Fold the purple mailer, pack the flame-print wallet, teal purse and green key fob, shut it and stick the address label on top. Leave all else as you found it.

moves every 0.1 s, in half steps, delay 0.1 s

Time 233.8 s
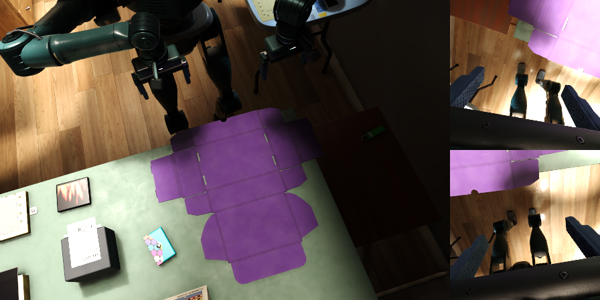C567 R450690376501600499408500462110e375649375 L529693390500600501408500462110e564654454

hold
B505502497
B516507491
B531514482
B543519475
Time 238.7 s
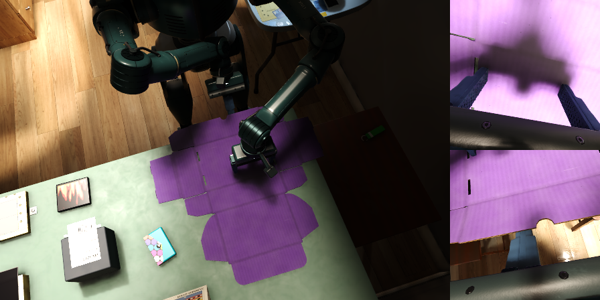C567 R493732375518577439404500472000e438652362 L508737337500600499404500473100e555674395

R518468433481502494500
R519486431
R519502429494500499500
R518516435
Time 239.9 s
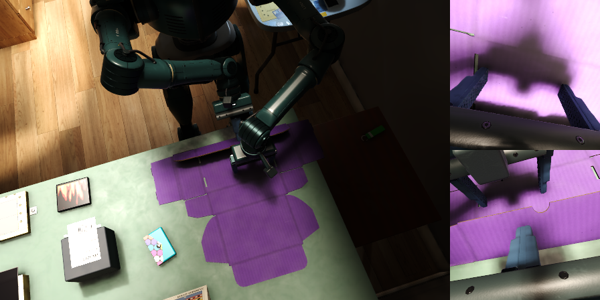C567 R499730354520570431404500472000e434651361 L508738337500600499404500473100e555674395

R497504490502500500500 L498516502
R465492511512500502500
R427480532523500505500
R402484541529498504500
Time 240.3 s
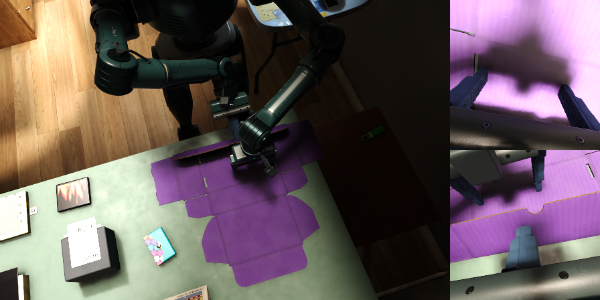C567 R494729356519574435404501472000e431650360 L508738337500600500404500473100e555674394

R395496534531496502500
R391506516534494500500
R389512500536494497500
R394514492538494495500e327512533
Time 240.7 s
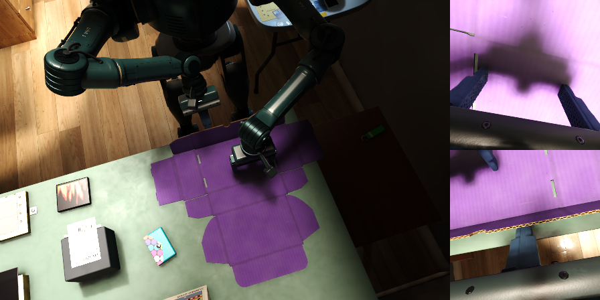C567 R472728362521586454405507469000e405646359 L508738337500600500404500473100e555674394

R401514487537492493500e339522551 Le500500500
R417516479537492491500e354548555
R430518471539494491500e384558551
R462518455537496493500
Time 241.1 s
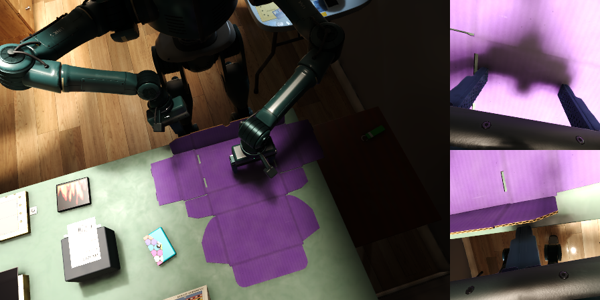C567 R453731359528594480408521468000e370652368 L508738337500600499404500473100e555674394

R500516439535496493500
R530512436530498496500
R547508439526498497500
R561506456516498498500
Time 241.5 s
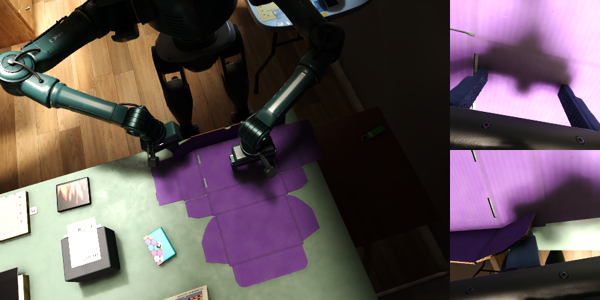C567 R454734347532594504409532473000e367659368 L508738337500600500404500473100e555674394

R571504473508500499500
R572504499e567492471
R571504519
R559502539
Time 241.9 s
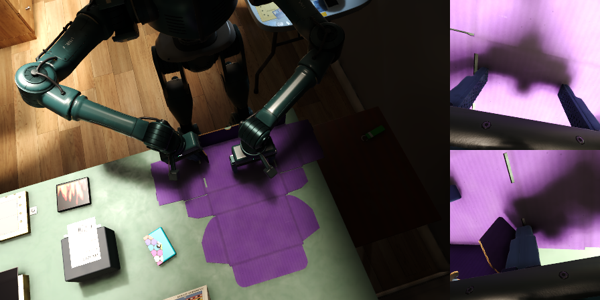C567 R468734343533594510410534474000e381660360 L508738337500600500404500473100e555673394

R543502549
R523502533
R507498509
R499474476500500502500
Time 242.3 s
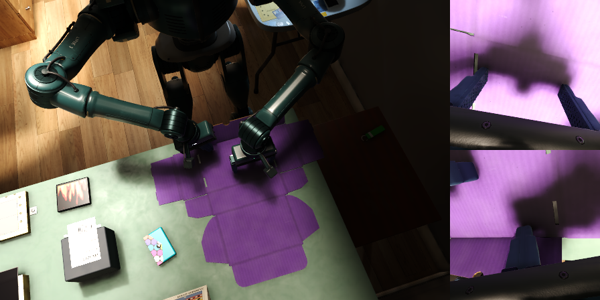C567 R476734350533594509410534474000e388658358 L507738337500600500404500473100e555673394

R495448444499500506500
R487446419498500514500
R478462408495500521500
R466480406493500523500e534486496
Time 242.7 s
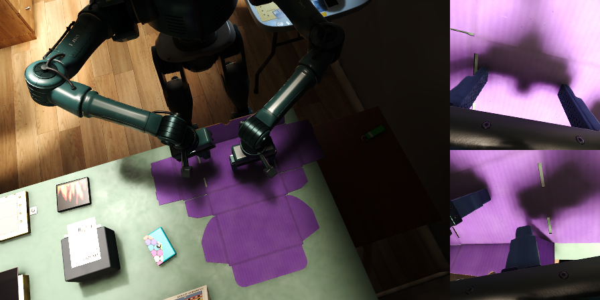C567 R474725338526596508407527474000e390655358 L507738337500600500404500473100e555673394

R452496409495500521500e526492497
R444506412494500519500
R441510415494500519500
R441514415494500519500
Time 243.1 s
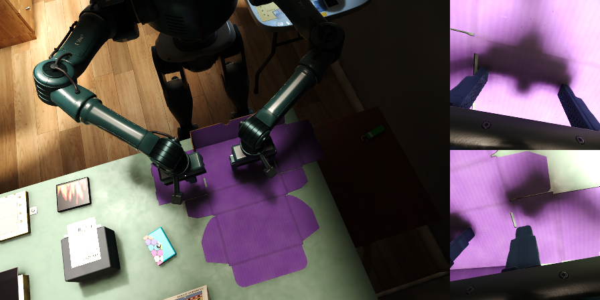C567 R464724319512599504405512473000e395654357 L507738337500600500404500473100e555674394

R443520417494500517500
R461546432496500513500
R480568454497500508500
R493566477
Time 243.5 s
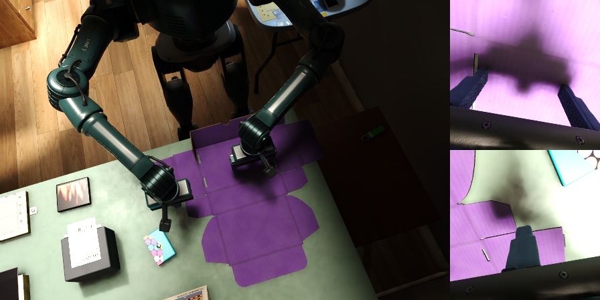C567 R454730304501600501404501473000e400659355 L507738337500600500404500473100e555674394

R499546490
R499524496
R500516498
hold
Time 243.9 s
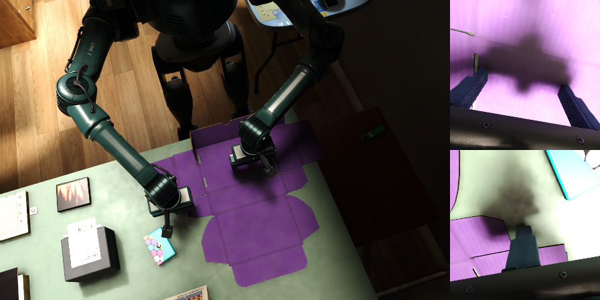C567 R453737302500600500404500473000e403664354 L507738337500600499404500473100e554674394

hold
R510514499
R520510499
R528506500
R532504500
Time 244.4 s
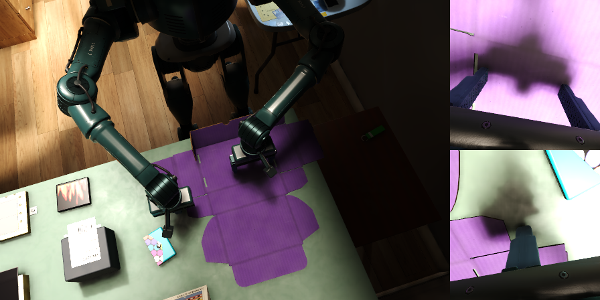C567 R454737302500600500404499473000e404664354 L507738337500600499404500473100e555674394

R522502501
R510500501
R510488501e506484501
R514474502e506482501
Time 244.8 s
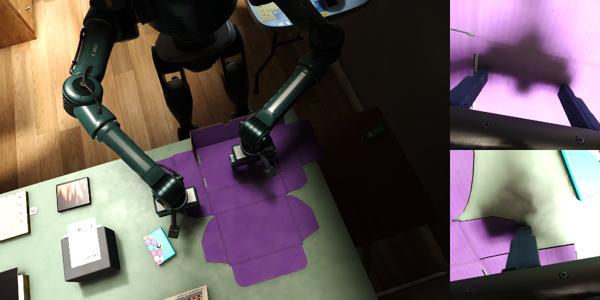C567 R457737302499600500404499473000e407664354 L507738337500600500404500473100e555674394

R519464504e504480503
R521466505501500496500
R527468507504498487500
R533472508507498477500
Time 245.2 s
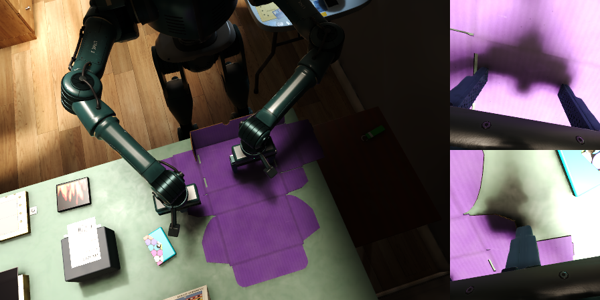C567 R458730303499600500404499473000e407660355 L508738337500600500404500473100e555674394

R534484510508500471500
R534496510510500466500
R536502511511500462500
R534504510511500462500
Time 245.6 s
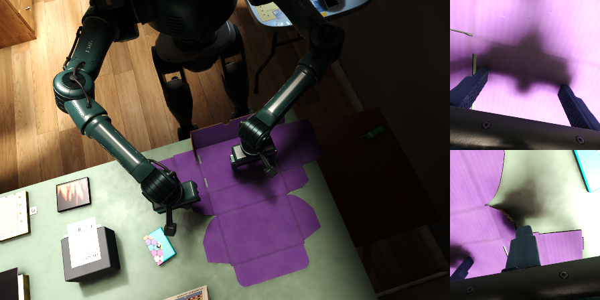C567 R463725304518598505405518473000e403661355 L508738337500600500404500472100e555674394

R531498508511500464500
R533498508510500466500
R544500510508500469500
R552506513507500477500
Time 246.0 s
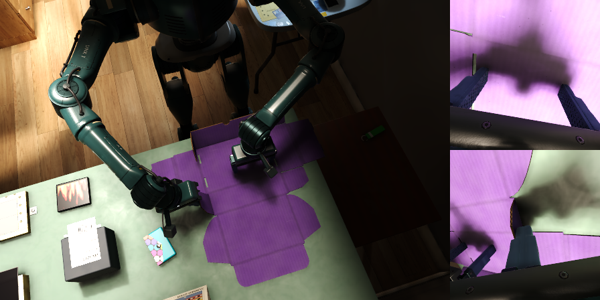C567 R470725306542590512414544475000e398667355 L508738337500600500404500472100e555674394

R561518516503500492500
R560528514499500506500
R548540512496500517500e554494497
R533540508494500519500
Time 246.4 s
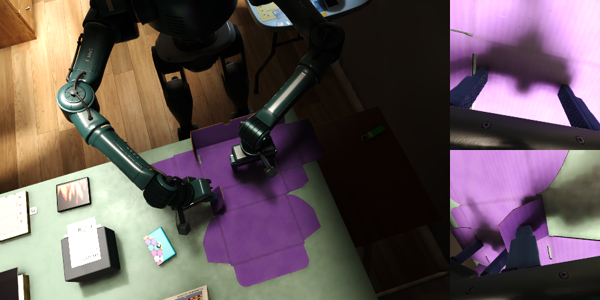C567 R482728309549586514417551476000e403671354 L508738337500600500404500472100e555674394

R519526504496500513500
hold
hold
hold
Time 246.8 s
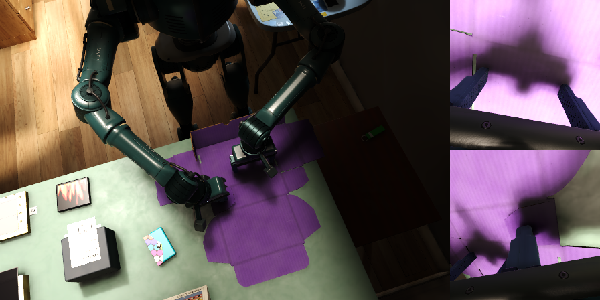C567 R487733311541591512413542475000e410670354 L508738337500600500404500472100e555674394

hold
R500504498
R499506496
hold
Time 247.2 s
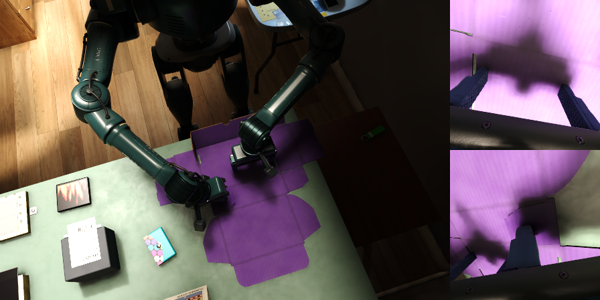C567 R487733311541590512413543475000e410670354 L508738337500600500404500472100e555674394

hold
R502484498
R504464499500500502540 L500508502500500500460
R506452503498500502540 L507474505500500502460
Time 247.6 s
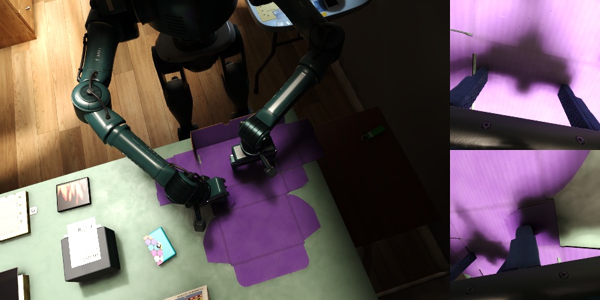C567 R487733311541591512413542475000e410670354 L508738337500600500404500472100e555674394

R507456509499500506540 L516434512498500502460
R506468528496500515540 L529420535493502505460
R504486546493500525540 L540436561489502509460
R501498554492500531536 L550454576488500514460
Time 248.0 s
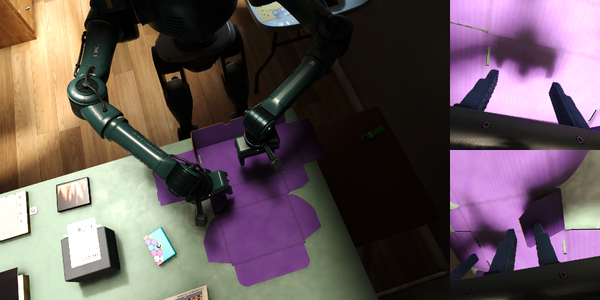C567 R488724313536593510411537475030e410663354 L510728340498600498404498473068e561668398

R499502555490500534500 L553460578486500514460
R497506555490500534500 L547468583485502512460
R497512555492500531500e538466511 L540476588487502512460
R497534555495498523500e531480508 L532490595487502510500
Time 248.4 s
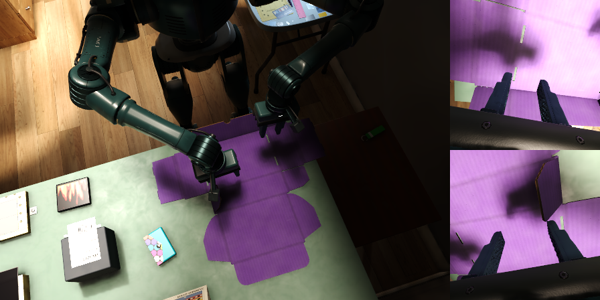C567 R487724325513599503405513473066e415655356 L521719357489599487404486474032e580666416

R498558549496498515500 L525504596485502508500
R498566531499500508500 L516522593487502508500
R500556512 L513540581489502506500
R498534500500500500500 L508568545492500503500
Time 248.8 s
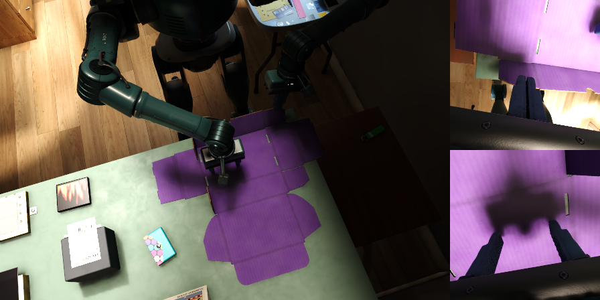C567 R487734334500600500404500473066e420654357 L526719377482596477405477478000e593669439

R498520500 L503586506498500502500e504526512
L506568467509500507500
L511532442516502512500
L509512430518502516500
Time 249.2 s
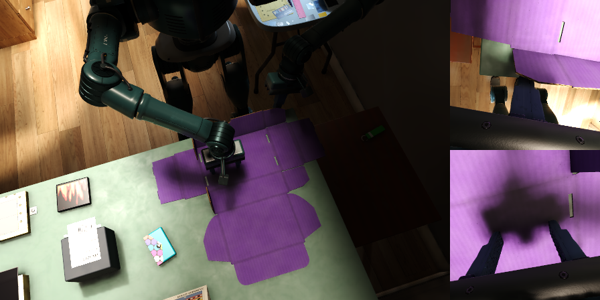C567 R487736334500600499404500473066e421655357 L527733381479595475406474478000e594675444

L501508429518502514500
L491504431516500512500
L479504434513500510500
L466504444
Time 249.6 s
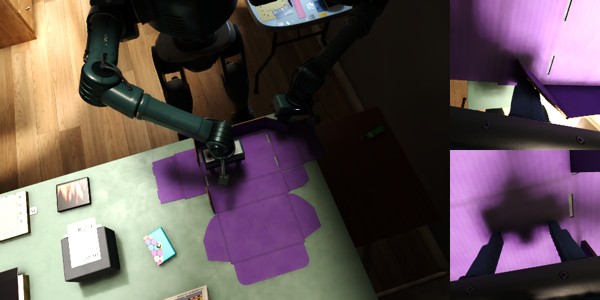C567 R487736334500600499404500473066e421655357 L527735367469594488409467476000e590676432

L452504456
L440502474
L434502488
L436504506e480496472
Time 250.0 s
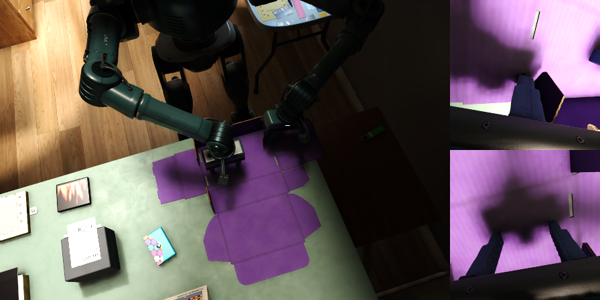C567 R487736334500600499404500473066e421655357 L518736358467594491409466475000e583678420

L446504517e485490480
L470502514e493498491
L492496503e500500500
L517470478502500500500e497488496
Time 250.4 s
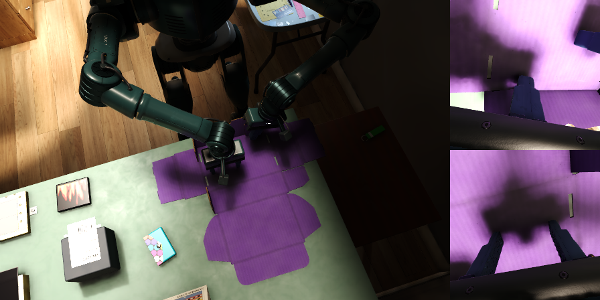C567 R487736334500600499404500473066e421655357 L507736360467594490409466475000e580677415

L534448455503500496500e492474487
L552446437504500487500e481468476
L566460433507500479500e474468471
L579482439507500477500e474472473
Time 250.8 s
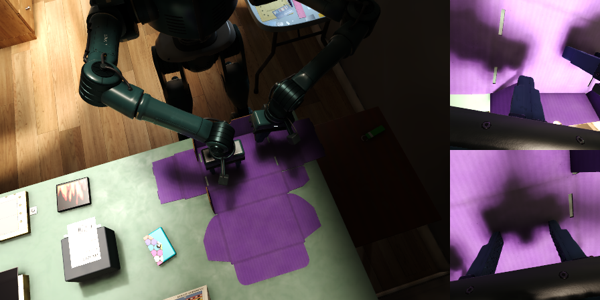C567 R487736334500600499404500473066e421655356 L514727352472596492408470474000e578672413

L588496448505500479500
L595504453505500479500
L595510457506500481500
L593514458506500481500
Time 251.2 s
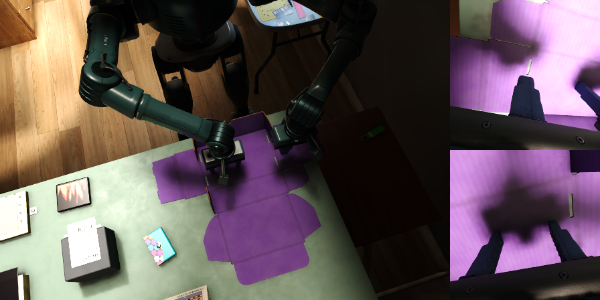C567 R487736334500600499404500473066e421655357 L532725341487599496405486473000e574668409

L591522458504498483500
L568546463502500488500
L543568470503500492500
L520566481
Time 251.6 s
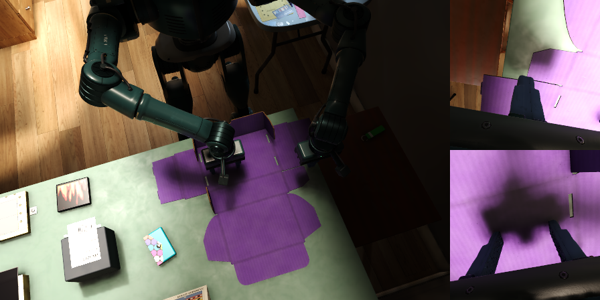C567 R487736334500600499404500473066e421655357 L550730333498600500404497473000e570670405

L507548491
L502526498
hold
hold
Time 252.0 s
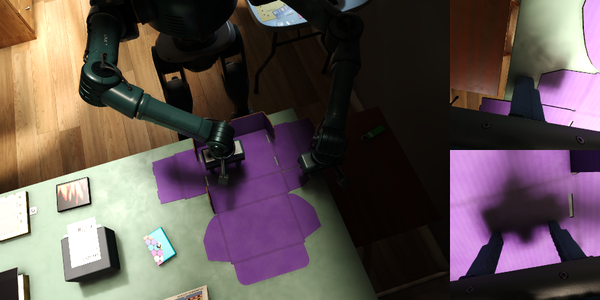C567 R487736334501600499404500473066e421655357 L552739331500600500404500473000e568675403

L494508497
L485506496500500500500
L479504497
L477502497
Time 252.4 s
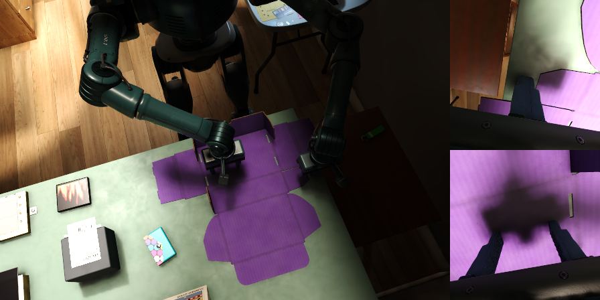C567 R487736334500600499404500473066e421655357 L551739330500600500404500473000e567674403

hold
hold
L494502497
L494500497
L491488495
